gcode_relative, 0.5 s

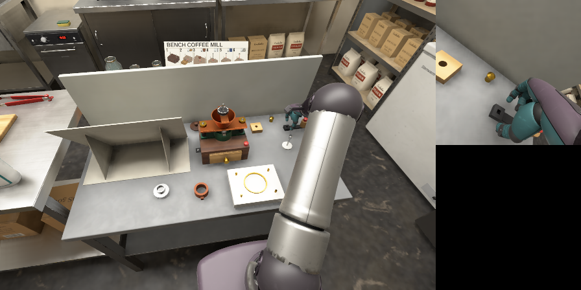R 668 -306 797, 0 0 -100, 100 -1 0, 28, tips 15 17 125, 15 77 126, 6 43 74, -10 41 66, -21 39 60. Base. Head -9 50. Camera 19 140 1485, 63 -10 -77, -15 -99 0

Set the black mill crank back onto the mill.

G91 G1 X-1.2 Y0.9 Z-19.8 A0.1 B0.5 C0.5 S15.3
M100 (thumb) 0.1 9.7 0.1
M100 (index) 0.1 -9.1 0.0
